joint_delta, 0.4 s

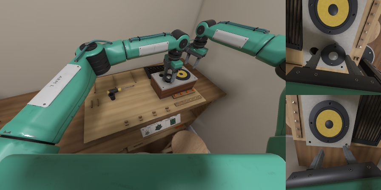R joints 103 41 -102 73 100 -89 -95, 708 -328 166, 0 0 -100, 81 58 0, 56. L joints 95 -7 -89 65 94 -92 4, 601 -167 152, 0 -1 -100, -93 -37 0, 71. Torso joints 553. Base. Head 0 50. Camera 133 -3 539, 63 0 -77, 0 -100 0

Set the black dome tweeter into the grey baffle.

L479500491501485515502490 B500500500
